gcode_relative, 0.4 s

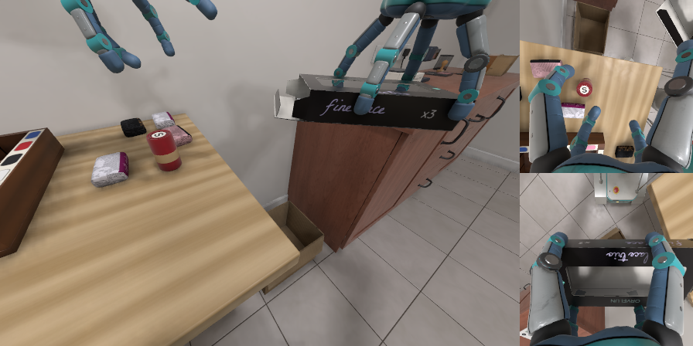R 413 -154 154, 1 4 -100, 72 70 3, 126, tips 0 -72 123, 72 0 122, 0 72 122, -73 0 122. L 434 162 197, 3 -26 -97, -1 -97 26, 106, tips 0 98 106, 63 0 123, 0 -21 123, -63 0 123. Base. Camera 166 3 214, 78 3 -62, 4 -100 0

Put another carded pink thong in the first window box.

T1 G91 G1 X0.4 Y7.8 Z0.4 A0.0 B0.0 C0.0 S115.9
T1 M100 (index) 0.3 0.0 0.9
T1 M100 (middle) -1.0 0.7 0.8
T2 G91 G1 X5.2 Y2.8 Z-3.3 A0.2 B0.2 C1.3 S106.3
M100 (base) -2.6 -3.3 2.9
